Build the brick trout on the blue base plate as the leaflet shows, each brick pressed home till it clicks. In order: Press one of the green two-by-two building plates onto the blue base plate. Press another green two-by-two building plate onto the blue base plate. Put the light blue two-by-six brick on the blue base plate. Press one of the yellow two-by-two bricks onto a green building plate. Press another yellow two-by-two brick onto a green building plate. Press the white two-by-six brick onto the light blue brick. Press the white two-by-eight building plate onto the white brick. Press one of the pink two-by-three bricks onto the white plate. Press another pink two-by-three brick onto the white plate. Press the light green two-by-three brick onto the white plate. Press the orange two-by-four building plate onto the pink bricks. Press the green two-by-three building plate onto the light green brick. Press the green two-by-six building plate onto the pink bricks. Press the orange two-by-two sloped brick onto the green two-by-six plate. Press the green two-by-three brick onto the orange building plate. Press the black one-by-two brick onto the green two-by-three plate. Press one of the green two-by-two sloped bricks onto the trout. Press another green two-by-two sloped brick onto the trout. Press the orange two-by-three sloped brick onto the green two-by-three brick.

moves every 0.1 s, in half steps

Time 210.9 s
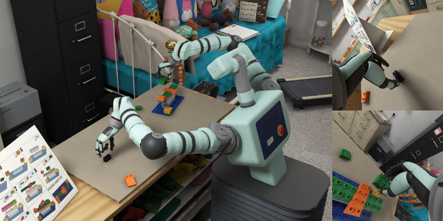C532 R500743708500600500418500557027t513520604i520559605m505559605e588704727 L440761585500600500569500572031t513491604i513431605m505463563e491717535

R529494438498472500500
R524502450500478500500
R516510469500486500500
R509514484498492500500
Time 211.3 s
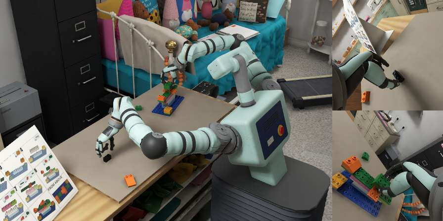C532 R505744697500600501409499542027t513520604i520559605m505559605e590703727 L440761585500600500569500572031t513491604i513431605m505463563e491717535

hold
R502500498
hold
R504498501
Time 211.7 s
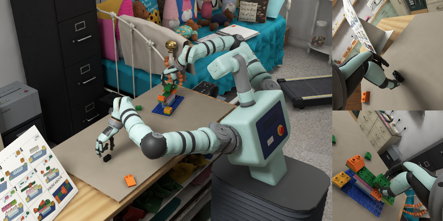C532 R505745696500600500409500541027t513520604i520559605m505559605e590704728 L440761585500600500569500572031t513491604i513431605m505463563e491717535

R504498501
hold
hold
R504500501502498498500
R504504501503498496500
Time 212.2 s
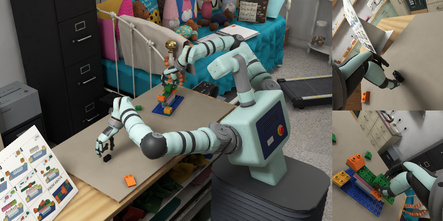C532 R505746696501600501408500540027t513520604i520559605m505559605e590704728 L440761585500600500569500572031t513491604i513431605m505463563e491717535

R504506501
R504504503
R501502504
R501502504
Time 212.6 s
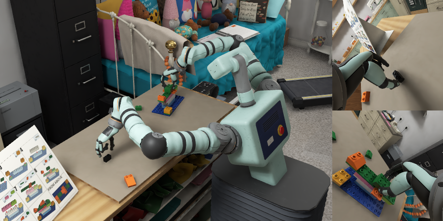C532 R505747697502600501408501540027t513520604i520559605m505559605e590704728 L440761585500600500569500572031t513491604i513431605m505463563e491717535

hold
R504500499
hold
hold
hold
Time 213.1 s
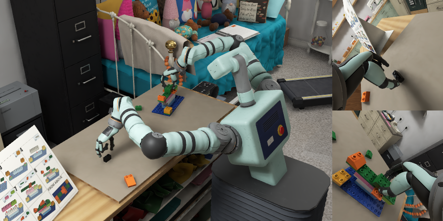C532 R505747696501600501408501540027t513520604i520559605m505559605e590704728 L440761585500600500569500572031t513491604i513431605m505463563e491717535

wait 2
R504498501t500507499i500497499m500497499
R504496501t499500500i500499500m500499500
Rt500499500i500501500m500501500
R504494501t500498500i500502500m500502500
R504482499t500498500i500502500m500502500
R504470499t500497500i500503500m500503500
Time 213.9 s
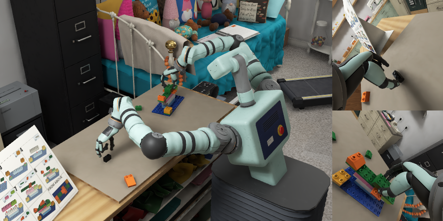C532 R505746697502600501408501540031t513517604i520561605m505561605e590704728 L439761585500600500569500572031t513491604i513431605m505463563e491717535

R509472496t500492500i500508500m500508500
R518480493t500492500i500508500m500509500
R533492488498500502500
R542502484i500503500
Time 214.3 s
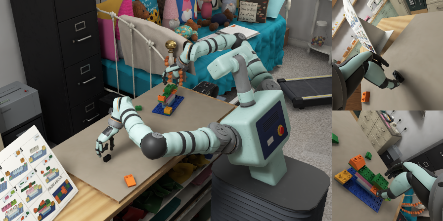C532 R508742695501600501408501540045t513510604i520568605m505569605e593702728 L440761585500600500569500572031t513491604i513431605m505463563e491717535

R531508490498500502500t500498500
R511512496
R502518498
R502524498
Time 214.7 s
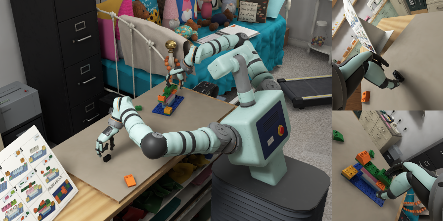C532 R512745693500600500408500540049t513508604i520570605m505571605e595702729 L440761585500600500569500572031t513491604i513431605m505463563e491717535

R504524501
R502524500m501500501
R502524502
hold
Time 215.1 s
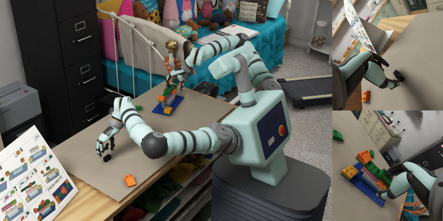C532 R513746693498600501408498540050t513508604i520571605m505571604e595703730 L440760585500600500569500572031t513491604i513431605m505463563e491717536

Ri500500501
Rm501500502
hold
hold
R500498500i500500501m501500502 L501496506500484500500
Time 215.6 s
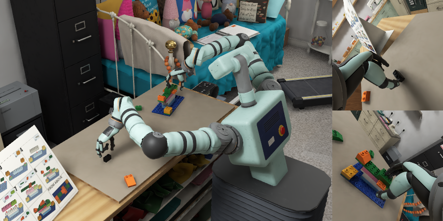C532 R513746693497600501408497540050t513508604i520570605m505570604e595703730 L440761585500600500569500572031t513491604i513431605m505463563e491717536

R500478500 L502496509500472500500
R502474500 L503504505498480500500
R507480497 L506514499500492500500
Rm500500499 L507520497
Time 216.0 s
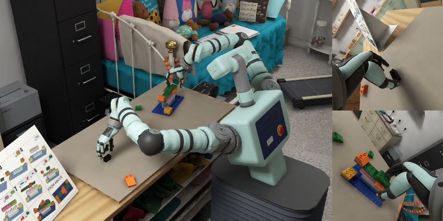C532 R512742693500600500408500540050t513508604i520570606m506571606e595701728 L440764586500600500558500581031t513491604i513431605m505463563e489716539

R504494499i500500499m499500499 L506520499
L504516501
L502508502
L502502500
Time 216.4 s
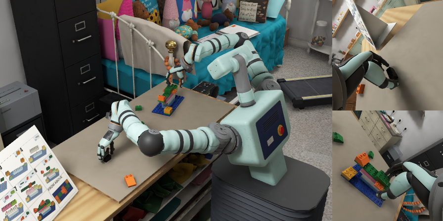C532 R512742693500600500408501540050t513508604i520570605m505571605e595701728 L440767586500600500558500581031t513491604i513431605m505463563e489717539

hold
hold
hold
Lt500497500i500503500
Lt500491500i500508500
